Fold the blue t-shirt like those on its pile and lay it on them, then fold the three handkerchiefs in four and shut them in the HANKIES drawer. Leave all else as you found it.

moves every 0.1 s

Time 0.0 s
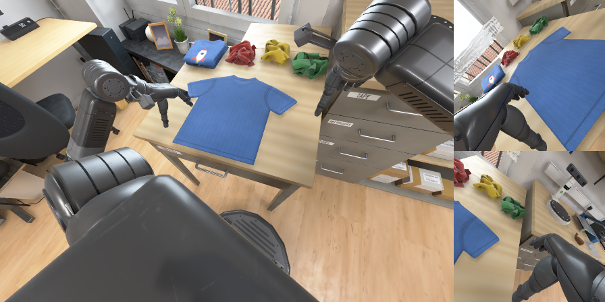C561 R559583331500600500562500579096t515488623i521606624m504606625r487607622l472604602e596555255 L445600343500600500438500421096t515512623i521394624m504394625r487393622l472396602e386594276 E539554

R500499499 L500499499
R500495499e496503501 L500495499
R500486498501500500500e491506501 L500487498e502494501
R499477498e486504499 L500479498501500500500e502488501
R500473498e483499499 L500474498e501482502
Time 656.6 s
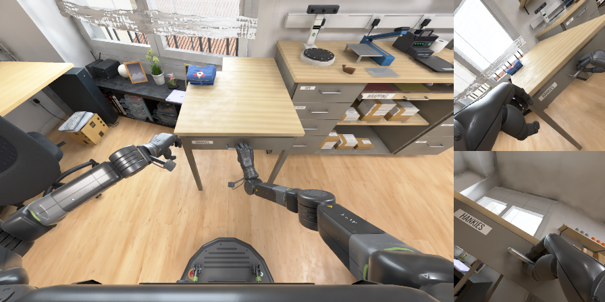C553 R513660378476533591492405532000t515542624i522549625m505547625r488546621l472549609e564615284 L448627345508595530476531408036t515479624i521428626m504428625r487428622l472425609e378594256 E500549

R500498507
R500498507
R500498506
R500499505
R500499504
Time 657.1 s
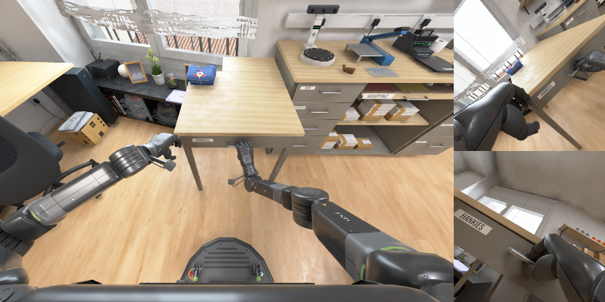C553 R513660381475533591492405531000t515542624i522549625m505547625r488546621l472549609e559614285 L448627345508595530476531408036t515479624i521428626m504428625r487428622l472425609e378594256 E500549

hold
Rr500502501
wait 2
R501498500t501509497i499495498m500498499r500501501
R501498498t500499500i500499500m500499500r499500500
Ri500501500m500501500r500501500l500501500
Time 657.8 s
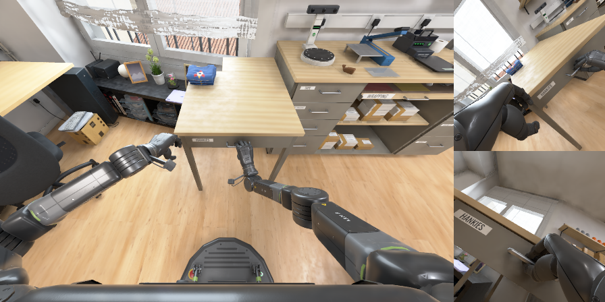C553 R513660381476533591492405532000t515540624i522550626m505547625r488546621l472549609e559614285 L448627345508595530476531408036t515479624i521428626m504428625r487428622l472425609e378594256 E500549

R501499497t500499500i500502500m500502500r500502500l500502500
Rt500499500i500505501m500503500r500503500l500503500
R501501496t500499499i500504500m500504500r500504500l500504500
R501501496t500492499i501512500m500512500r500514501l499510500
R501500496t500485500i500519499m500515501r500517501l499515500
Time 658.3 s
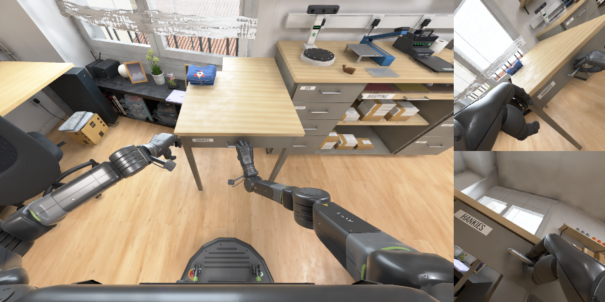C553 R513660380476533591492406532006t515535624i522556627m505555624r488555621l472556609e560614285 L448627345508595530476531408036t515479624i521428626m504428625r487428622l472425609e378594256 E500549

R501499496t500482501i499522498m500518501r500520501l500517500 L501498499
Rt500489501i499514499m500514501r500515500l500513500
R501499498t500496500i499505500r500511500l500510500
R501499498m499505500r500510500l500506500
R501499498m499503500r499508500
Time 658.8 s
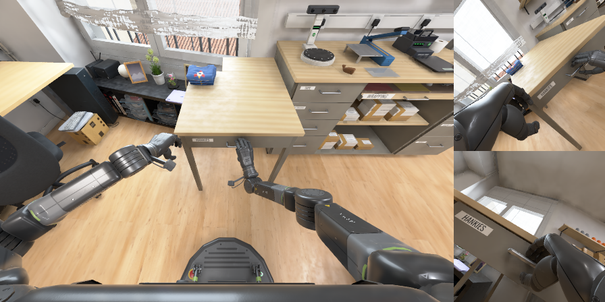C553 R513660379476533591492406532036t515522624i521573625m504572625r488573621l472575609e562615284 L448627345508595530476531408036t515479624i521428626m504428625r487428622l472425609e378594256 E500549

R501498498t500499500r499507501
R501498497
R501499495t500498500i500501500m500501500r500504501l500502500
R501499492
R501499489t500498500i500502500m500502500r500499500l500502500
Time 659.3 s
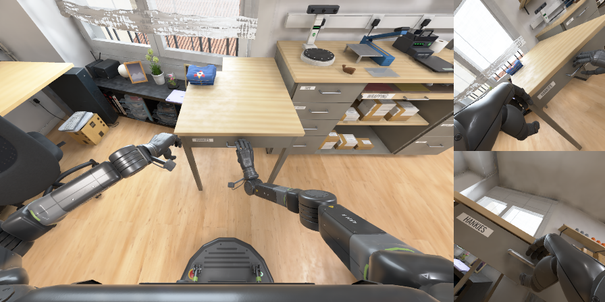C553 R513660376476533591492406532039t515520624i521573625m504574625r487580622l472577609e565615284 L448627345508595530476531408036t515479624i521428626m504428625r487428622l472425609e378594256 E500549

R502499487i500502500r500497500
R502498485t500497500i500503500m500502500l500502500
R502498484i500502500
R503498483t501497500i500502500m500502500r500501500l500503500
R504498481t501496500i500503500m500504500r500503500l500504500
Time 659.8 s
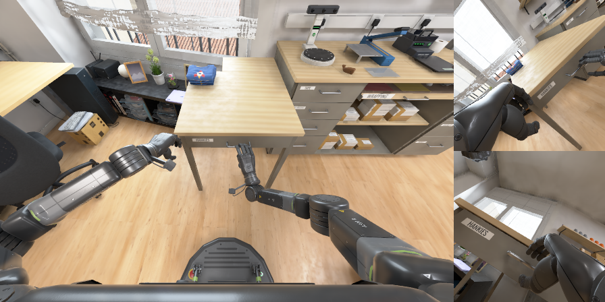C553 R514660368476533591491406532045t515517624i521577625m504577625r487577622l472580609e572616281 L448627345508595530476531408036t515479624i521428626m504428625r487428622l472425609e378594256 E500549

R504498479499500500500t500498500m500503500l500503500e518499495
R505498477t500494500i500506500m500506500r500506500l500505500
R507496476499500499500t500498500i500502500m500502500r500502500l500502500
R508497472t500493500i500507500m500507500r500507500l500506500
R510496471499499500500t500498500i500502500m500502500r500502500l500501500
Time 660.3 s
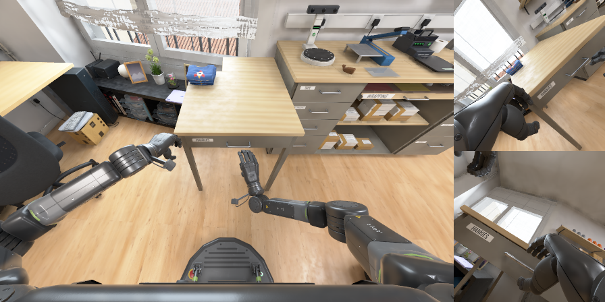C553 R517659355476535591491406534058t515511624i521583625m504584625r487584622l472587609e583615276 L448627345508595530476531408036t515479624i521428626m504428625r487428622l472425609e378594256 E500549

R511496468498499500500t500493500i500507500m500507500r500507500l501503500
R511495468t500498500i500501500m500501500r500501500l500501500
R509496472499500500500t500493500i500506500m500506500r500506500l501504499
R508497479i500505500m500505500r500505500l500506498
R505498488t500495500
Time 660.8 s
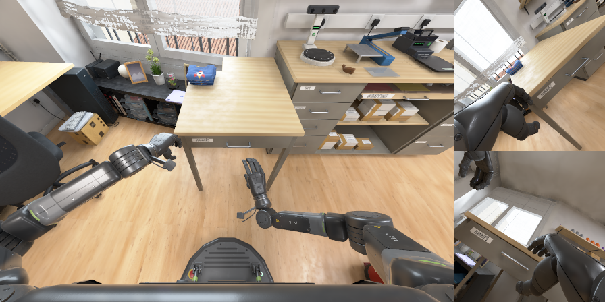C553 R522657342476537590490407536072t515503624i521590625m503591626r487591622l473592608e594615269 L447627345508595530476531408036t515479624i521428626m504428625r487428622l472425609e378594257 E500549

hold
R500499500500500500500
R500500500
hold
hold
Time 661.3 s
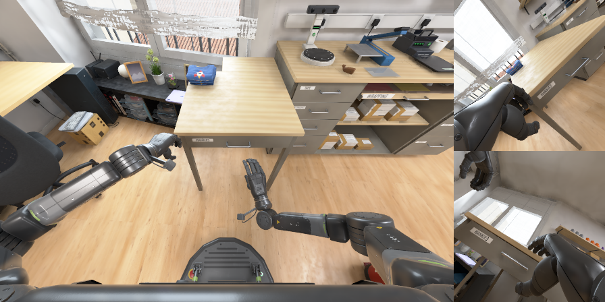C553 R522657341476537590490407536075t515502624i521591625m503592625r487592622l473594607e594614268 L447627345508595530476531408036t515479624i521428626m504428625r487428622l472425609e378594257 E500549

hold
hold
hold
hold
hold
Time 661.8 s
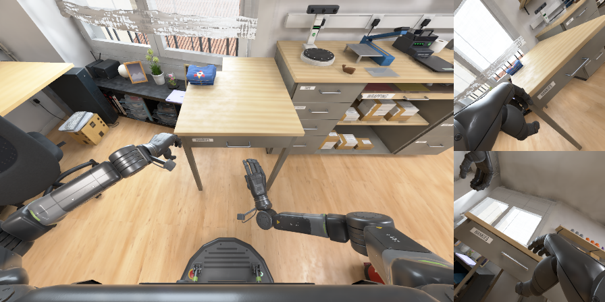C553 R522657341476537590490407536075t515502624i521591625m503592625r487592622l473594607e594615268 L447627345508595530476531408036t515479624i521428626m504428625r487428622l472425609e378594257 E500549

done
